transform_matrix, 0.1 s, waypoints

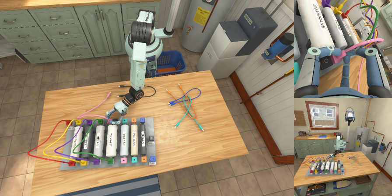R 595 -351 80, 51 -80 -31, -77 -59 25, 9, tips 0 -13 133, 11 8 132, 0 11 131. Base. Camera 884 -197 937, -42 12 -90, 19 98 4
matrix: 0.387 -0.770 0.508 0.595 -0.111 -0.586 -0.803 -0.351 0.915 0.254 -0.312 0.080; gripper: 0.009; thumb: 0.000 -0.013 0.133; index: 0.011 0.008 0.132; middle: 0.000 0.011 0.131
base: 0.000 0.000 0.000

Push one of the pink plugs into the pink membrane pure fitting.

matrix: 0.411 -0.762 0.501 0.592 -0.110 -0.587 -0.802 -0.351 0.905 0.274 -0.325 0.067; gripper: 0.016; thumb: 0.000 0.011 0.113; index: -0.016 -0.009 0.104; middle: 0.017 -0.010 0.104
base: 0.000 -0.001 0.000
